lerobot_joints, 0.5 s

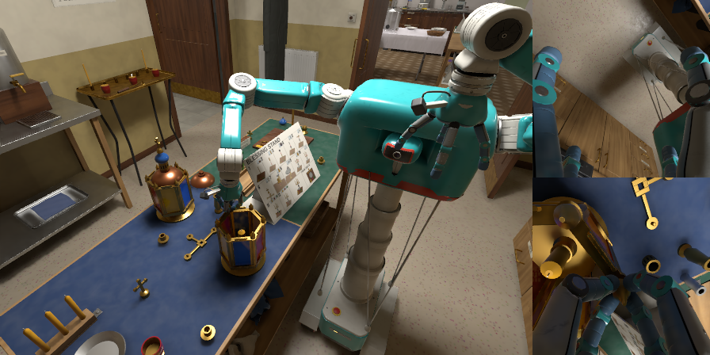R joints 79 79 -94 97 -88 76 13, 442 -456 999, -7 -17 -98, -93 -34 12, 10, tips 0 -12 122, 12 0 123, 0 12 123, -12 0 122. L joints 114 35 -58 74 -67 116 -17, 414 67 1359, 0 0 -100, 0 -100 0, 126, tips 0 73 123, 73 0 123, 0 -73 123, -73 0 123. Torso joints 540. Base. Camera 975 8 1645, -69 -41 -60, -51 86 -1
{"right_j1.pos": 79.3, "right_j2.pos": 78.7, "right_j3.pos": -93.9, "right_j4.pos": 96.8, "right_j5.pos": -88.4, "right_j6.pos": 75.9, "right_j7.pos": 13.2, "right_grip.pos": 8, "right_thumb_x.pos": 0.0, "right_thumb_y.pos": -11.5, "right_thumb_z.pos": 122.1, "right_index_x.pos": 11.8, "right_index_y.pos": 0.0, "right_index_z.pos": 122.8, "right_middle_x.pos": 0.0, "right_middle_y.pos": 11.7, "right_middle_z.pos": 122.5, "right_ring_x.pos": -11.6, "right_ring_y.pos": 0.0, "right_ring_z.pos": 122.3, "left_j1.pos": 114.2, "left_j2.pos": 35.1, "left_j3.pos": -58.3, "left_j4.pos": 73.8, "left_j5.pos": -66.9, "left_j6.pos": 115.8, "left_j7.pos": -17.1, "left_grip.pos": 100, "left_thumb_x.pos": 0.0, "left_thumb_y.pos": 72.7, "left_thumb_z.pos": 123.1, "left_index_x.pos": 72.8, "left_index_y.pos": 0.0, "left_index_z.pos": 123.1, "left_middle_x.pos": 0.0, "left_middle_y.pos": -72.8, "left_middle_z.pos": 123.1, "left_ring_x.pos": -72.8, "left_ring_y.pos": 0.0, "left_ring_z.pos": 123.1, "t1.pos": 539.6, "forward.pos": 0.0, "left.pos": 0.0, "turn_left.pos": 0.0}

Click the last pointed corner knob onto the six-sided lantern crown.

{"right_j1.pos": 79.2, "right_j2.pos": 78.7, "right_j3.pos": -94.0, "right_j4.pos": 96.8, "right_j5.pos": -88.4, "right_j6.pos": 75.7, "right_j7.pos": 13.2, "right_grip.pos": 0, "right_thumb_x.pos": -0.5, "right_thumb_y.pos": -1.5, "right_thumb_z.pos": 116.7, "right_index_x.pos": -3.2, "right_index_y.pos": 1.0, "right_index_z.pos": 113.8, "right_middle_x.pos": -2.0, "right_middle_y.pos": -5.3, "right_middle_z.pos": 111.5, "right_ring_x.pos": 4.0, "right_ring_y.pos": 1.0, "right_ring_z.pos": 112.6, "left_j1.pos": 114.2, "left_j2.pos": 35.1, "left_j3.pos": -58.3, "left_j4.pos": 73.8, "left_j5.pos": -66.9, "left_j6.pos": 115.8, "left_j7.pos": -17.2, "left_grip.pos": 100, "left_thumb_x.pos": 0.0, "left_thumb_y.pos": 72.7, "left_thumb_z.pos": 123.1, "left_index_x.pos": 72.8, "left_index_y.pos": 0.0, "left_index_z.pos": 123.1, "left_middle_x.pos": 0.0, "left_middle_y.pos": -72.8, "left_middle_z.pos": 123.1, "left_ring_x.pos": -72.8, "left_ring_y.pos": 0.0, "left_ring_z.pos": 123.1, "t1.pos": 539.6, "forward.pos": 0.1, "left.pos": 0.0, "turn_left.pos": 0.0}
